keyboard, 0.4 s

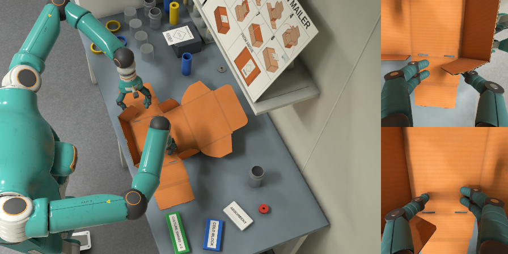R -52 1641 907, -3 99 12, 92 -2 39, 60, tips 0 -39 146, 12 38 147, -12 38 146. L -145 1591 1082, 14 97 -20, -94 7 -33, 60, tips 0 40 146, 12 -38 146, -12 -38 146. Base. Camera 1662, 3 85 53, 100 -4 0

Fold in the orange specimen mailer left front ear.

R> x3 L> d7 f18 s47 j6 x1 thumb 0 -2 -1
